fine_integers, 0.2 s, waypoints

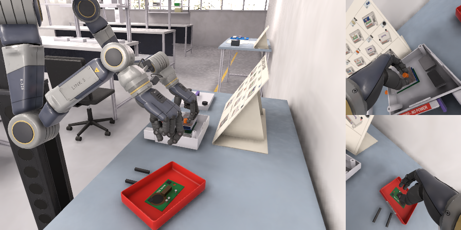R 452 -264 137, 0 0 -100, 96 -27 0, 16, tips 15 31 124, 24 62 126, 6 62 125, -10 40 66, -22 39 60. L 500 17 63, 2 -1 -100, -96 26 -2, 16, tips 15 -32 124, 24 -62 125, 6 -63 125, -10 -41 60, -21 -40 55. Base. Camera 504 -794 447, -6 91 -42, 100 7 1
45197,-26449,13739,-24987,-19033,-66,1614,1456,3107,12441,2356,6237,12566,599,6204,12485,-972,4004,6564,-2152,3862,5964,50031,1708,6278,-18976,24875,-329,1569,1522,-3159,12436,2391,-6203,12520,646,-6254,12536,-986,-4109,6044,-2128,-3952,5480,0,0,0

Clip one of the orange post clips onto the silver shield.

45180,-26455,13748,-24991,-19035,-63,1601,1462,2953,12378,2352,6232,12567,596,6168,12484,-973,4007,6580,-2131,3862,5966,50031,1708,7078,-18935,24846,-233,1602,1540,-3181,12446,2391,-6211,12522,653,-6199,12533,-986,-3909,6344,-2079,-3945,5589,20,-41,-3
